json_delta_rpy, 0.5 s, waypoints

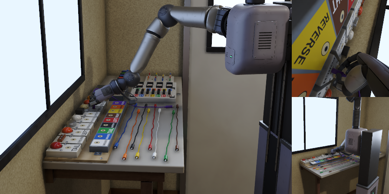R 564 -378 39, 52 -59 -62, 77 64 3, 0, tips 12 30 90, 15 48 93, 5 37 53, -8 36 47. Base. Camera 586 1248 543, -14 -95 -28, -99 15 0

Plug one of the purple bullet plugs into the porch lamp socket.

{"arm": {"position": {"x": -0.8, "y": -0.5, "z": -0.2}, "rotation": {"roll": -2.2, "pitch": 3.1, "yaw": 0.4}, "thumb": {"thumb_x": 3.7, "thumb_y": 16.9, "thumb_z": -9.6}, "index": {"index_x": 4.0, "index_y": -17.1, "index_z": -12.0}, "middle": {"middle_x": 0.0, "middle_y": 0.0, "middle_z": 0.1}, "ring": {"ring_x": 0.0, "ring_y": 0.0, "ring_z": -0.1}}, "base": {"forward": 0.0, "left": -0.1, "turn_left": 0.0}}
